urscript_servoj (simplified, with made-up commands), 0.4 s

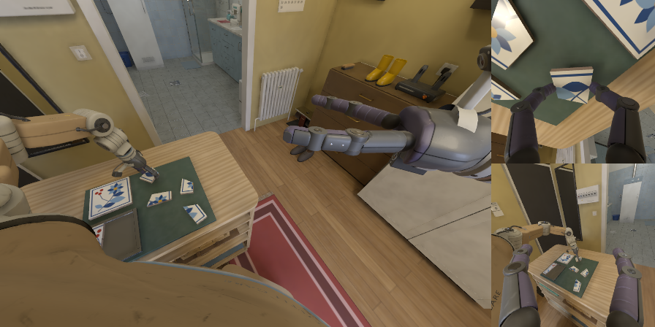R joints 65 33 -34 137 -49 -4 -155, 279 49 534, 10 99 -8, 97 -12 -20, 126, tips 0 -74 146, 0 74 147. L joints 62 76 -86 75 -57 -1 -1, 323 614 57, 15 0 -99, -2 100 0, 52, tips 0 33 146, 0 -35 146. Torso joints 601. Base. Camera 72 60 649, 61 23 -76, 38 -92 2
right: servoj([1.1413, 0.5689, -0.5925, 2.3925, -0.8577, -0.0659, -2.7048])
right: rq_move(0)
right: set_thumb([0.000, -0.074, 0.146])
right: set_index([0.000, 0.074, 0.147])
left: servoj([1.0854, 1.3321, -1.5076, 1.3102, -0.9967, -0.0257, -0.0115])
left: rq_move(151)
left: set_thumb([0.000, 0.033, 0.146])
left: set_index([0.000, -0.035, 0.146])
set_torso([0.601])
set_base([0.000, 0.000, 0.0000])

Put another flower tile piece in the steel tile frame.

right: servoj([1.1395, 0.5698, -0.5918, 2.3914, -0.8567, -0.0652, -2.7074])
left: servoj([0.9588, 1.5964, -1.4978, 1.8013, -0.9197, -0.1828, 0.4292])
left: rq_move(181)
left: set_thumb([0.000, 0.019, 0.143])
left: set_index([0.000, -0.014, 0.141])
set_base([0.000, 0.000, -0.0001])
